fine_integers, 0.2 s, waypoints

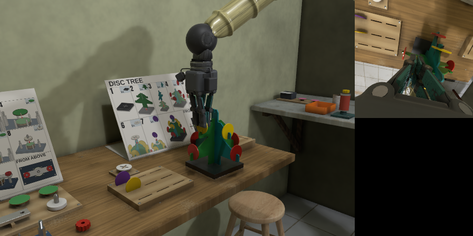R 635 165 172, -1 1 -100, -17 -98 0, 2. Camera 102 863 411, 65 -72 -25, -75 -67 -2
63503,16466,17195,-31246,2744,104,216

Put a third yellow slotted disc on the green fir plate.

63521,16454,16577,-31240,2752,105,0
